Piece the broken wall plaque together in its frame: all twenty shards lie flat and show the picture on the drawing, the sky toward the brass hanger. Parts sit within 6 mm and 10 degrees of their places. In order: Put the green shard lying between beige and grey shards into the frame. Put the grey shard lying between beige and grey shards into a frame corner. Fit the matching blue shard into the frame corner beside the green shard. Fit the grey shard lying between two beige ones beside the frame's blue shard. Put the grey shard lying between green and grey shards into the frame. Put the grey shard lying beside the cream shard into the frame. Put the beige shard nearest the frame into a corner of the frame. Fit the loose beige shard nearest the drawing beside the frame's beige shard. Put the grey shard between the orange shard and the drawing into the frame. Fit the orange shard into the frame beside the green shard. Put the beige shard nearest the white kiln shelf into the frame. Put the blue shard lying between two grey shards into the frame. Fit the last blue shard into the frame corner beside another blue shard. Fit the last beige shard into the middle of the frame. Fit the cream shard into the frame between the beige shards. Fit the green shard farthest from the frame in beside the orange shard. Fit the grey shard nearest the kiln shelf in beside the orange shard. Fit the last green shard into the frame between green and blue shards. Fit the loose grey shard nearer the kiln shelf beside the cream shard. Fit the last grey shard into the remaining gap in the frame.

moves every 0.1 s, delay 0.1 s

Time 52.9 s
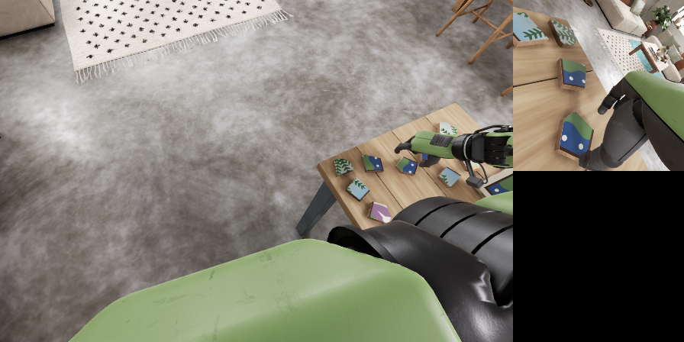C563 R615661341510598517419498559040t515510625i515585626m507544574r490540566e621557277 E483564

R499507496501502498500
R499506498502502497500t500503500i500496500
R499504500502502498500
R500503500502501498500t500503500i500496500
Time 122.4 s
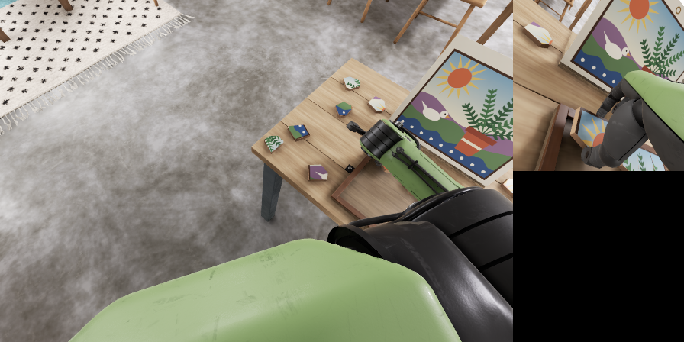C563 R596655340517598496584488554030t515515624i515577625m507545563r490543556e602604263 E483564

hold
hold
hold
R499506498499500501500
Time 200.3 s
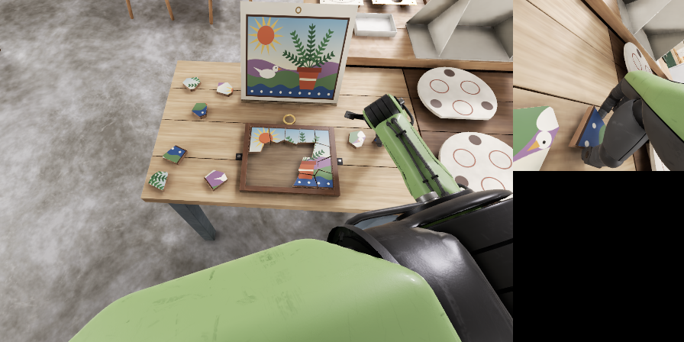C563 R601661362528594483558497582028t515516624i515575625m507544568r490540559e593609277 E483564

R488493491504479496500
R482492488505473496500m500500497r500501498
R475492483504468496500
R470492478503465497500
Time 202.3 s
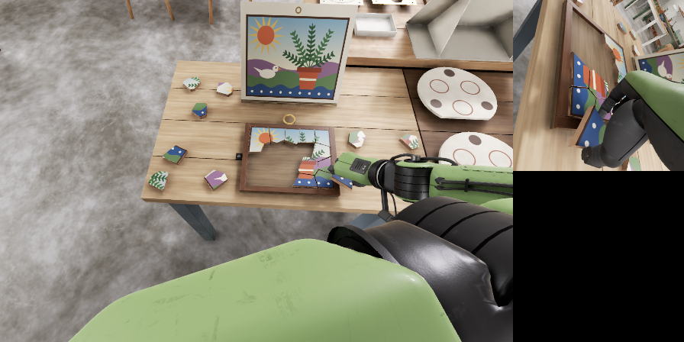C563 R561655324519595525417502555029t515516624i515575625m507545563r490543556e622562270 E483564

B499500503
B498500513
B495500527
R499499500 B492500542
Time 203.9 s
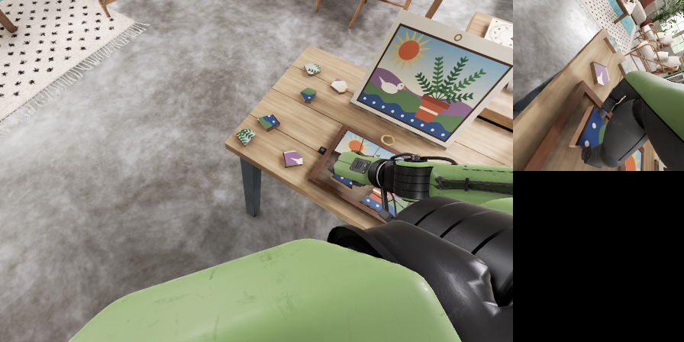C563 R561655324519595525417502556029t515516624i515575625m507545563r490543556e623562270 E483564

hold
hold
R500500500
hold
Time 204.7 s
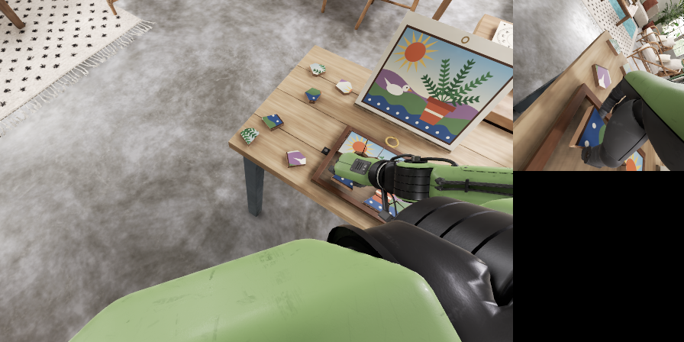C563 R562656324520595525417503556029t515516624i515575625m507545563r490543556e622562270 E483564

R507508494
R505506496
R502504498500500501500
R501503500501500502500
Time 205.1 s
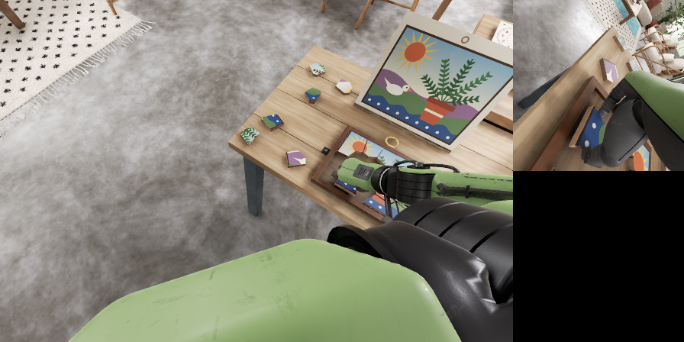C563 R565659322521595524416504555029t515516624i515575625m507545563r490543556e622564268 E483564

R500504500501500502500
R500504500502500502500
R500504499502500502500
hold
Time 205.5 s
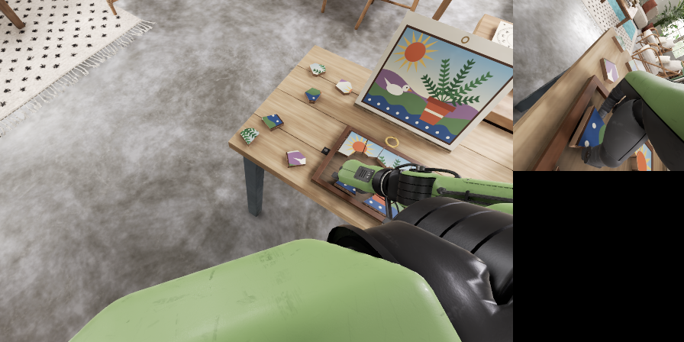C563 R565661322518595526416500555029t515516624i515575625m507545563r490543556e622566264 E483564

hold
R499500499
hold
R499500498
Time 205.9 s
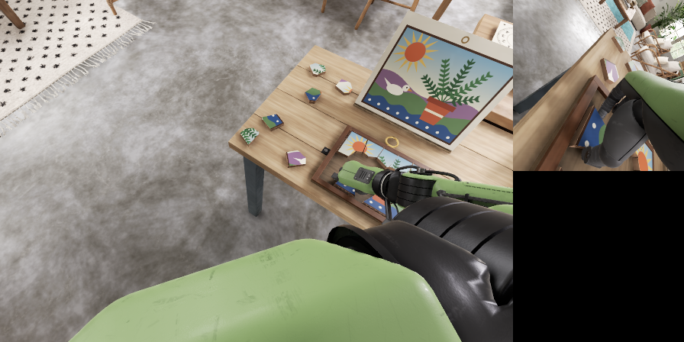C563 R565661321517595527416500555029t515516624i515575625m507545563r490543556e622568262 E483564

R499499499
hold
hold
R500501499
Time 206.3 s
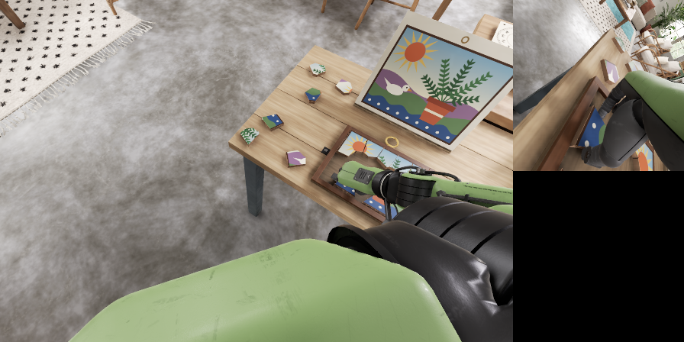C563 R565661321517595527416500555029t515516624i515575625m507545563r490543556e622568262 E483564

R500502499501500500500
R500502498
hold
hold
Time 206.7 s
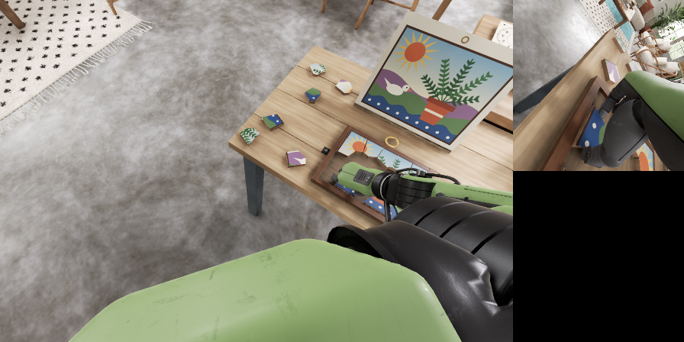C563 R565661321517595528416499555029t515516624i515575625m507545563r490543556e622569260 E483564

R500501500t500509499i501492499
Rt500503500i500497500
Rt500499500i500501500
R500501500t500498500i500502500
Rt500497500i500503500
hold
Rt501497500
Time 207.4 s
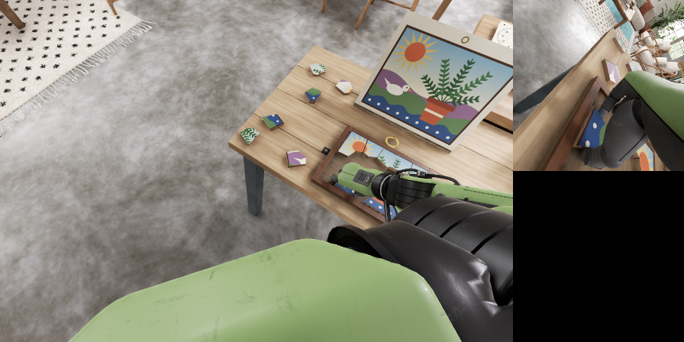C563 R565662321517595528416499555032t514514624i515578625m507545563r490543556e622569260 E483564

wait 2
R500498500499500499500
R499494501498500498500
R498491501497501496500t501500500m500499503r500499502
R498491502498501496500t500498500i500504500m500499505r500498505
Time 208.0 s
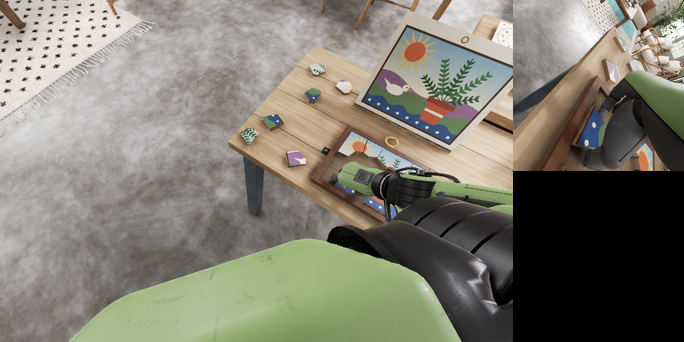C563 R565661321519595526416501555035t515512624i514579625m507545563r490543556e622567263 E483564

R498492507500498498500t500496500i501506500m500499507r500498506
R498493514501494500500m500500506r500499506
R501494522502489502500m500500505r500500505
R505496529503486504500i500501500m499500504r500500504
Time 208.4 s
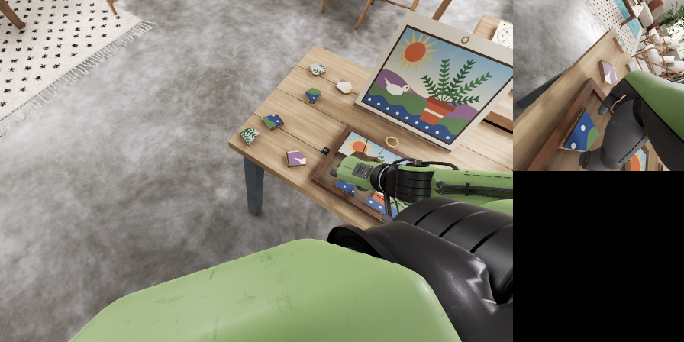C563 R564657324521594526415504552039t515509624i515584625m507543570r490540562e622562270 E483564

R514498531503484504500
R524498529502483503500
R534499525500484503500
R542499521498485502500
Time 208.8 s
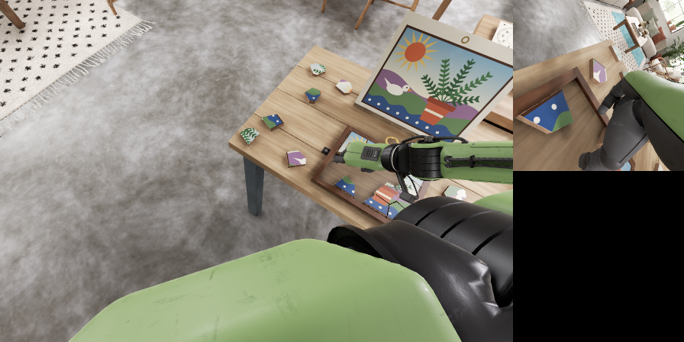C563 R569656336510594533405498532041t515508624i515585625m506543574r490540566e621555280 E483564

R549500513497488502500
R552498506497492502500
R549498498497495502500
R541499492497498502500
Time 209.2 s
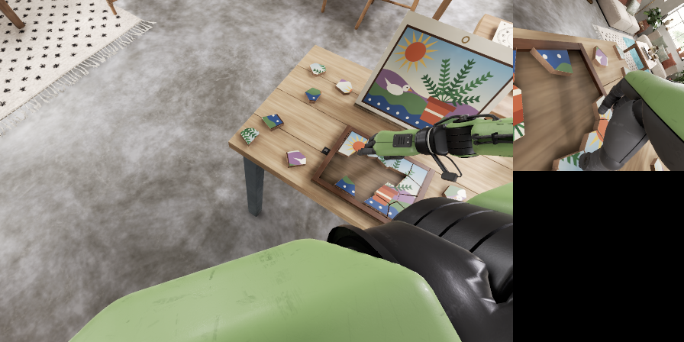C564 R589656342501595530401496515041t515508624i515585625m506543574r490540566e619551285 E483564

R529501491497500502500
R519501493498501501500
R509501496
hold
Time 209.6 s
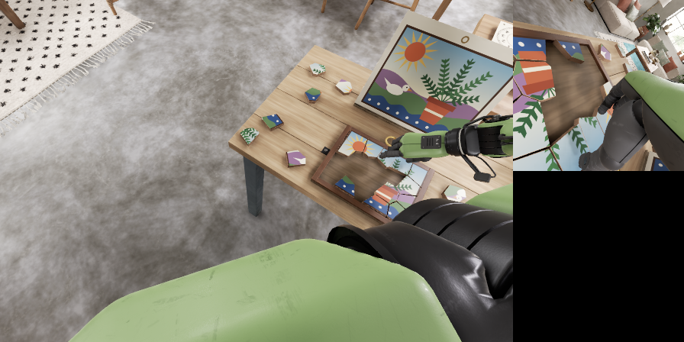C563 R602655339497596527401493514041t515508624i515585625m506543574r490540566e620552284 E483564

R500500500500500500500
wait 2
R499500500 B500500501
B501500507
B503500519
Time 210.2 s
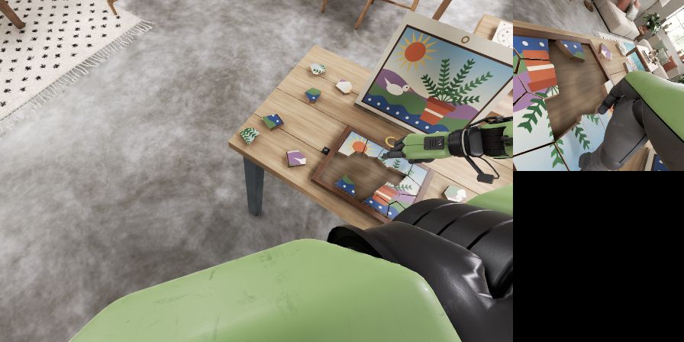C563 R603655338497596527401493514041t515508624i515585625m506543574r490540566e620552284 E483564

B506500534
B509500547
R498500502 B510501558
B512501567
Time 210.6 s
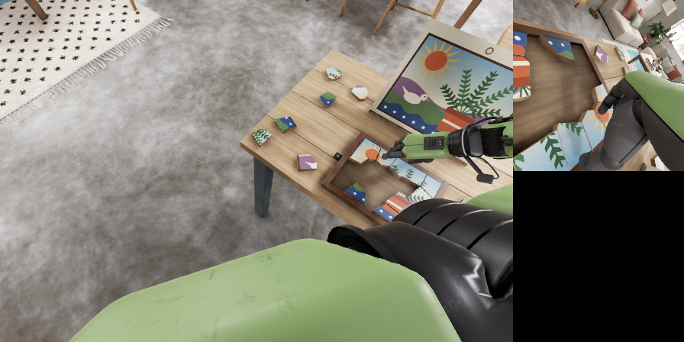C563 R602655338497596527401493514041t515508624i515585625m506543574r490540566e620552284 E483564

B513501573
R499499500 B514501575
B513501577
B513501576
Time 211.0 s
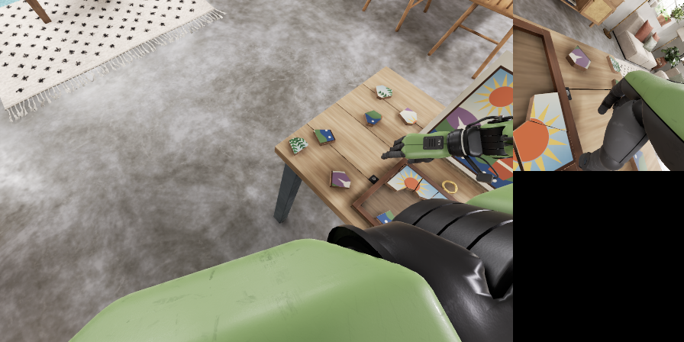C563 R602655338497596527401493514041t515508624i515585625m506543574r490540566e620552284 E483564

B513501572
B512501565
B510501555
B507501544
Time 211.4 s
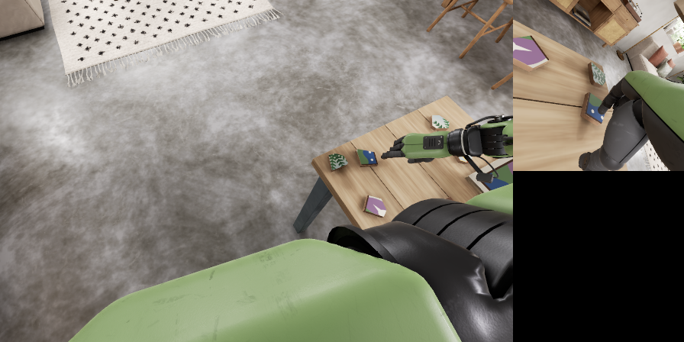C563 R602655338497596527401493514041t515508624i515585625m506543574r490540566e620552284 E483564

B505500531
R501500498 B503500517
R502500498
hold
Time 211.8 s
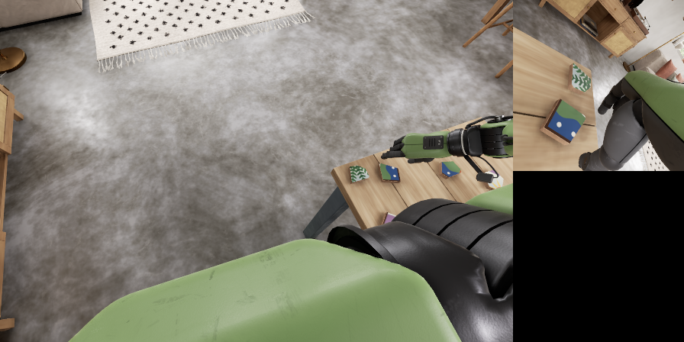C563 R602655338497596527401493514041t515508624i515585625m506543574r490540566e620552284 E483564

hold
hold
hold
R498504495
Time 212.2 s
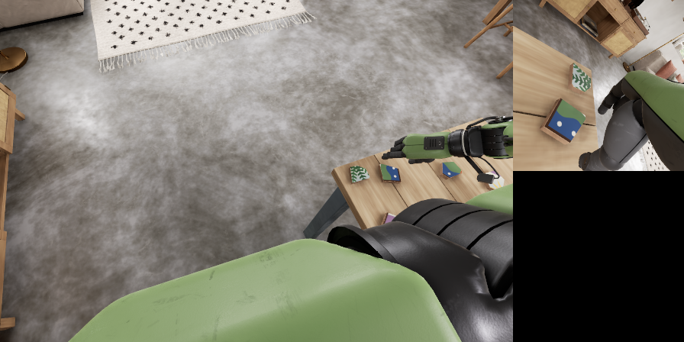C563 R603655338497596527401493514041t515508624i515585625m506543574r490540566e620552284 E483564

R496509489
R493513482501500500500
R492514481501500499500
R494512487502501498500
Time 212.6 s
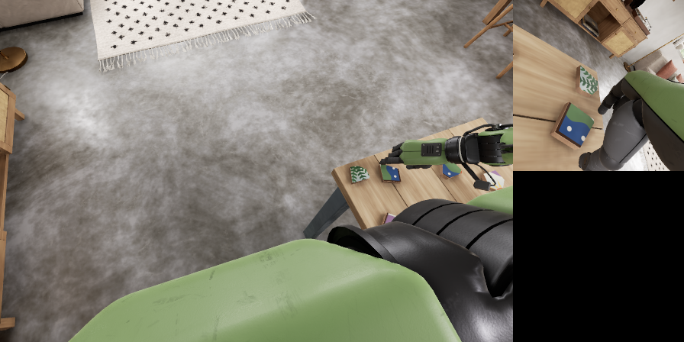C563 R601659334497596527401493514041t515508624i515585625m506543574r490540566e621554281 E483564

R497508495502501497500
R499506499502502497500
R499505499501502497500t500506500i500495500
R499504499501502498500
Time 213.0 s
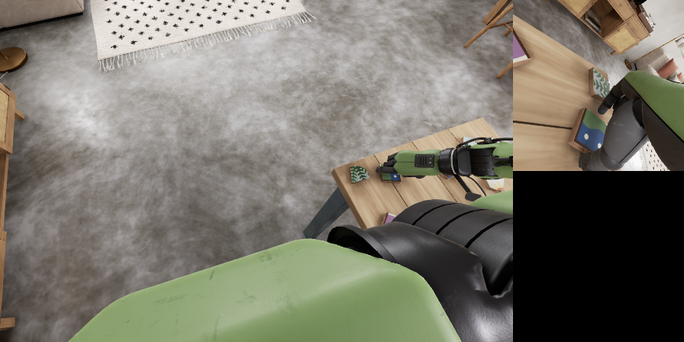C563 R600663331501595530401496516041t515508624i515585625m506543574r490540566e621556278 E483564

R500503500501501498500i500495500
Rt500504500i500495500
Ri500499500
Rt500500501i500499500
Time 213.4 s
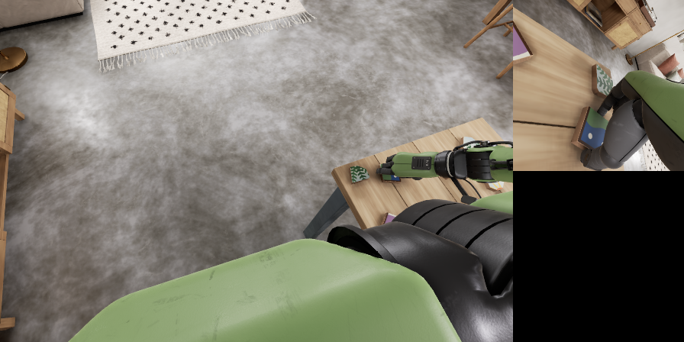C563 R600664331504595531402499517033t515513624i515580625m506543574r490540566e622556277 E483564

R500501500501500500500t500504500i500495500m500500499r500500499
Rt501509499i501490499m501500497r500500497
Rt501511499i501489499
Rm500500497r500500497
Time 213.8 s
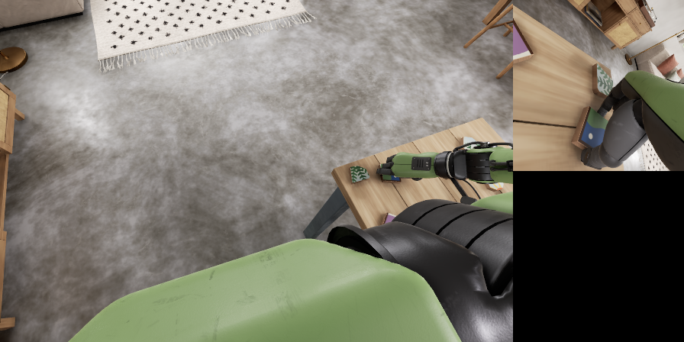C563 R600664331504595532402499517031t515514624i515578625m506543572r490540564e622557277 E483564

Rt501512499i501488499m500500497r500500497
R500500500499500500500m500500497
R500498500499499501500m500500497r500500497
R500496500498498502500
R500493501497498504500m500500497r500501497
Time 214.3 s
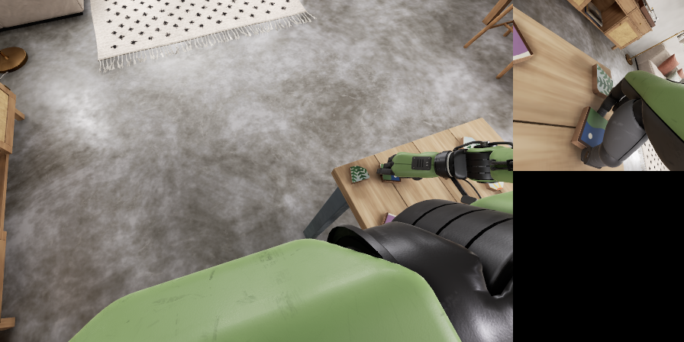C563 R600664331504595531401498517031t515515624i515578626m506543568r490540560e622557277 E483564

R500492501497498504500
R500491503497499504500i501488498m500500497r500501498
R501491507497501503500
R509491516496508501500t500512498m500501498r500501499
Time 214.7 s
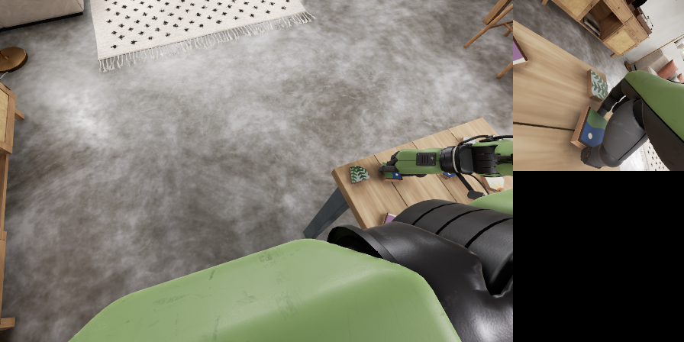C563 R600661332497596527401493515031t516515624i515578625m506543564r490542557e621555280 E483564

R518491523496514499500
R530491527495520497500
R538491525495523496500
R535491520495522497500
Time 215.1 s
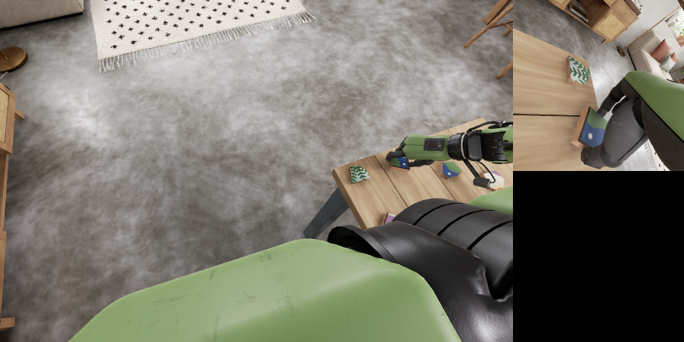C563 R609657340505598520407497537031t515515624i515578625m506544563r490542556e620553283 E483564

R527492515495519499500
R515494509495513500500
R506496504496507501500
R501498501498503501500
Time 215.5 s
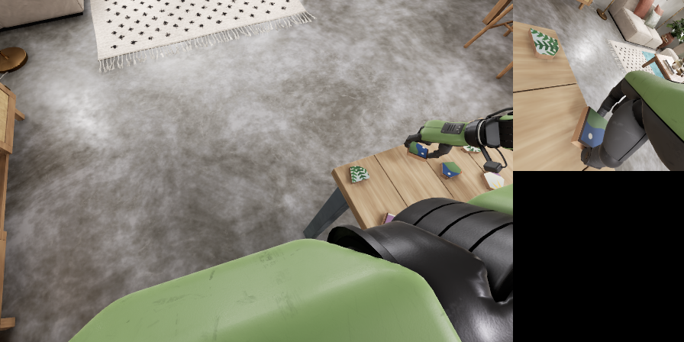C563 R619654345509599512418501557031t515515624i515578625m506544563r490542556e620552284 E483564

hold
hold
B500500499
B501500492
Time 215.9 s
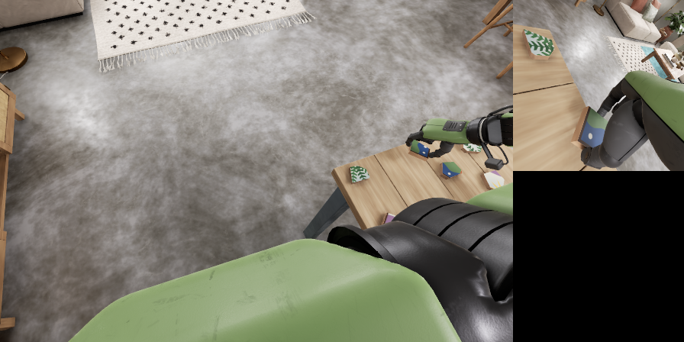C563 R619654346509599510419501559031t515515624i515578625m506544563r490542556e619552285 E483564

B503500478
R501500499 B505500460
B506500446
B507500435
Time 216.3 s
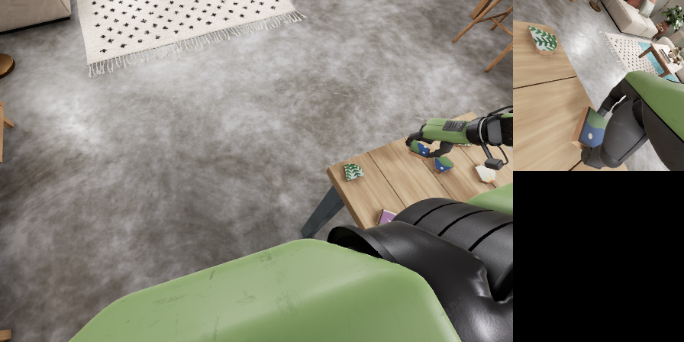C563 R619654346509599510419501559031t515515624i515578625m506544563r490542556e620551285 E483564

R501500499 B508499429
B509499427
B509499430
B508500436
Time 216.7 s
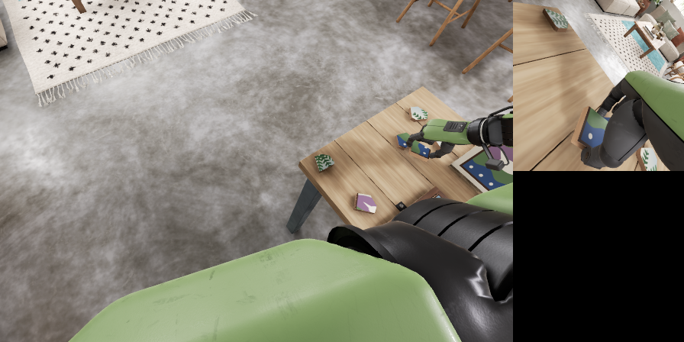C563 R620654345509599510419501559031t515515624i515578625m506544563r490542556e621552282 E483564

B506500445
R499499500 B505500459
B503500475
R498499501
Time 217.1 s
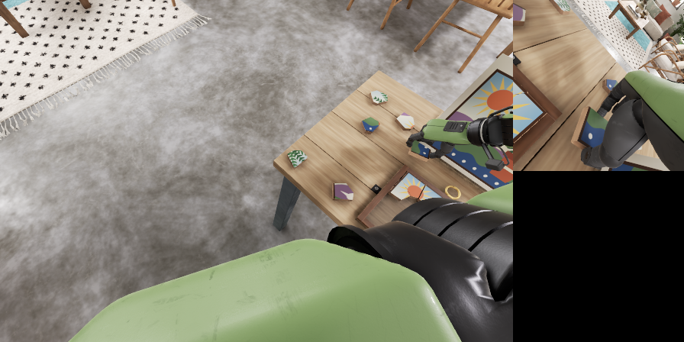C563 R620654345508599510419501559031t515515624i515578625m506544563r490542556e619552285 E483564

hold
hold
hold
hold
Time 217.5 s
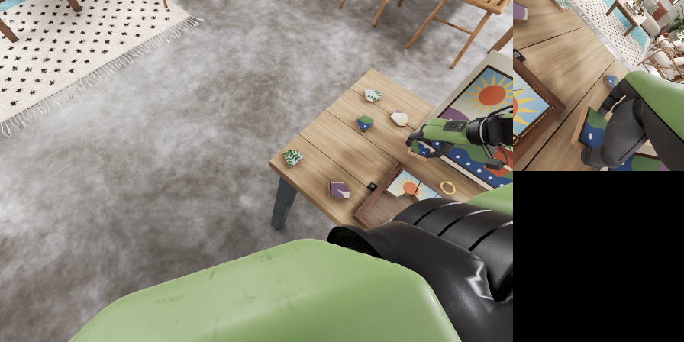C563 R619654345508599510419501559031t515515624i515578625m506544563r490542556e620552285 E483564

R497501504501502498500
R493502509503503496500
R490503513504505495500
R488504514505507494500
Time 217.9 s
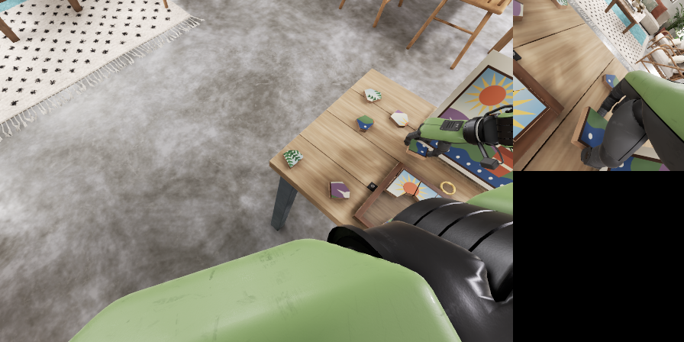C563 R618654347511599511420502560031t515515624i515578625m506544563r490542556e619551285 E483564

R485504515506510492500
R482504514507513492500
R480503509508515492500
R481502503507517493500
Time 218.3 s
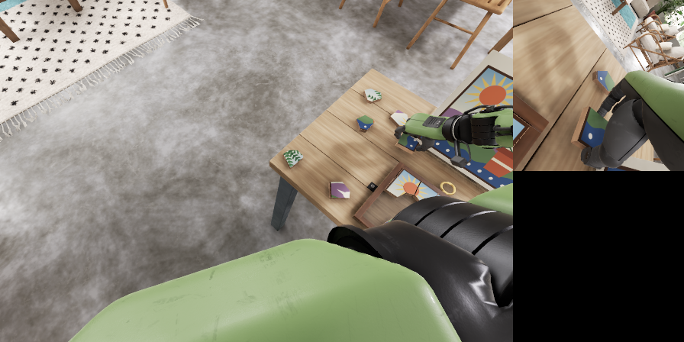C563 R613656353523596516430505571031t515515624i515578625m506544563r490542556e620552285 E483564

R482502496506519495500
R482500491506521497500
R482500485505523498500
R482498480504525499500
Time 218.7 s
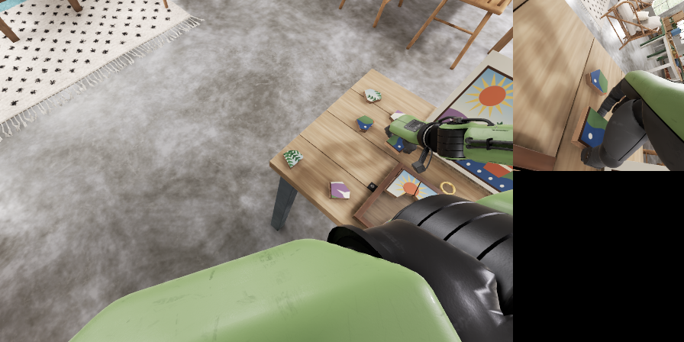C563 R604657352536592516456502590031t515515624i515578625m506544563r490542556e621558277 E483564

R483497474504526500500
R484496470503528502500
R485497464502529503500
R484497460502531503500
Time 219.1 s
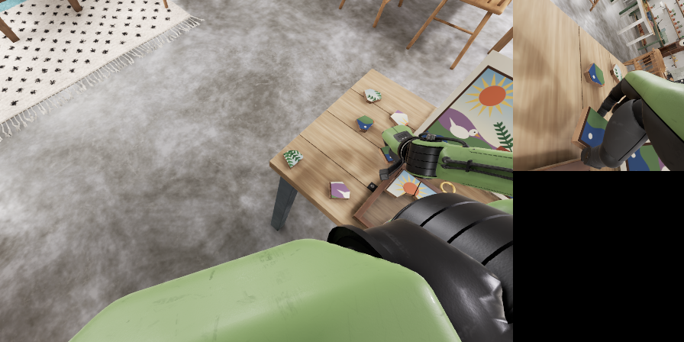C563 R598655340539592506493496600031t515515624i515578625m506544563r490542556e621569267 E483564

R484498455501533504500
R483498453499533505500
R482499451498533504500
R481500451496533504500
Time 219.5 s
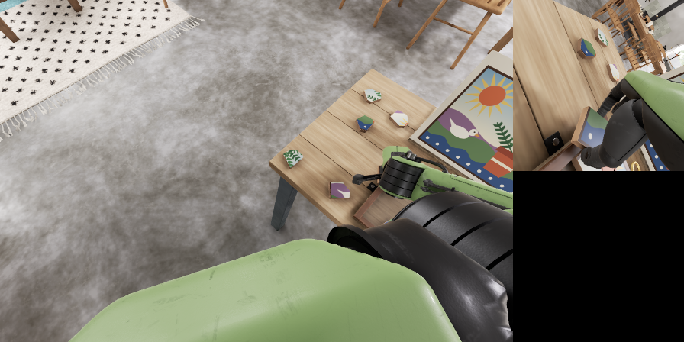C563 R591655324532594492534496594031t515515624i515578625m506544563r490542556e618581257 E483564

R482501456495529503500
R484501464495523503500
R487500474495517502500
R490500481496512501500
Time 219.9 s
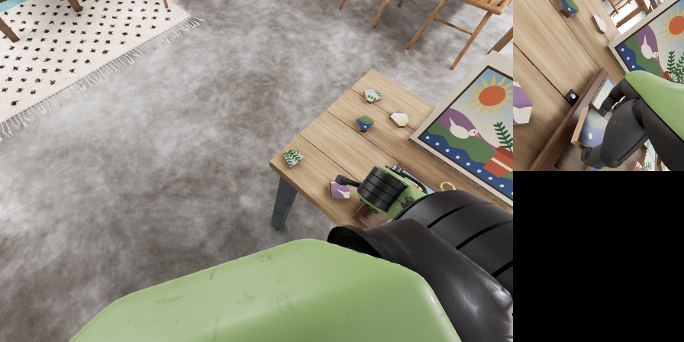C563 R583655305520595476569504573031t515515624i515578625m506544563r490542556e608597245 E483564

R494500490
R498500496499502500500
hold
hold
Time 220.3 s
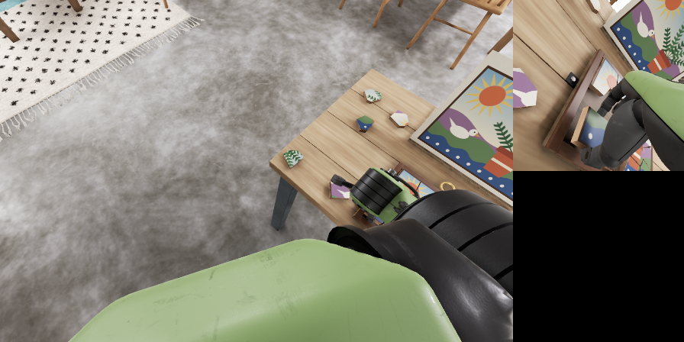C563 R580655300516594471576507564031t515515624i515578625m506544563r490542556e604601242 E483564

hold
hold
R503502502500500499500
R506504504
R508505504500500498500
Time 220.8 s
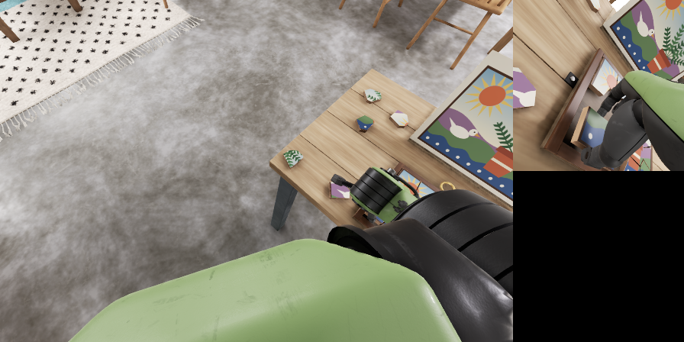C563 R581655300516594470576507564031t515515624i515578625m506544563r490542556e604602243 E483564

R508505504
R505505502
R502505501
R501505500
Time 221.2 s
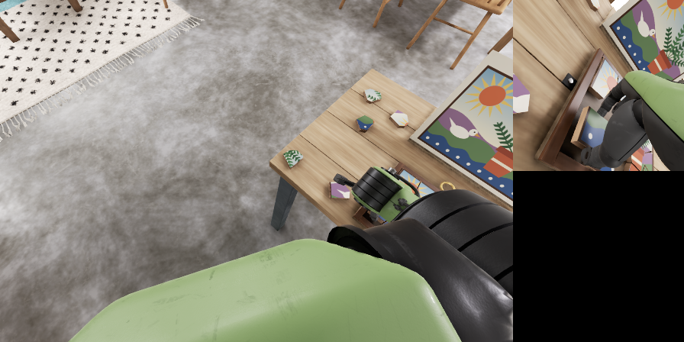C563 R584657302518594470576506564031t515515624i515578625m506544563r490542556e604601243 E483564

R500505500500500501500
R499506500
R500505499
R500503499
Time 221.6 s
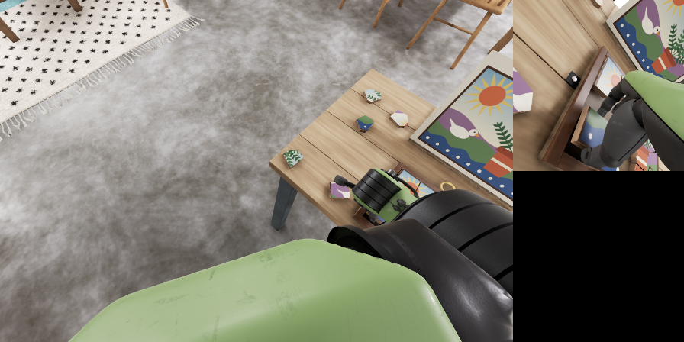C563 R584660302516594470576507564031t515515624i515578625m506544563r490542556e604601243 E483564

R499501499500500500500
R497500499
R497499499500500500500
R498500499500500500500
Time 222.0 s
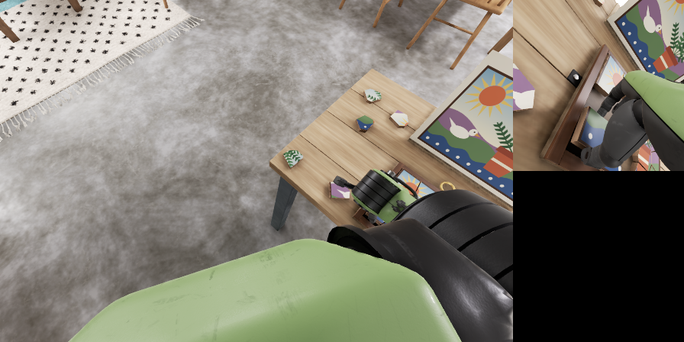C563 R584660301516594470576508564031t515515624i515578625m506544563r490542556e603602242 E483564

R498500499
hold
R499500500500500500500
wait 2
R499500499
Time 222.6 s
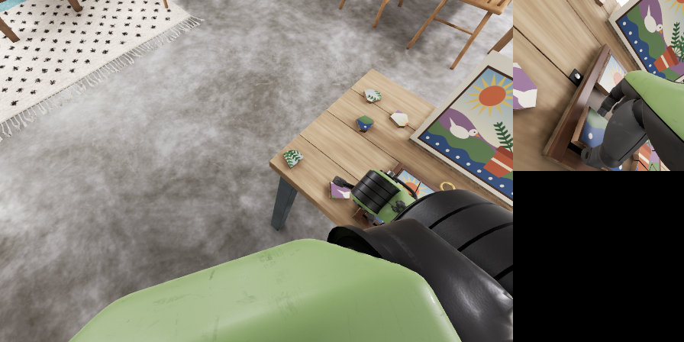C563 R583660301515594469576508564031t515515624i515578625m506544563r490542556e603602242 E483564

R498500498
R497500498500500501500
R498500498
hold
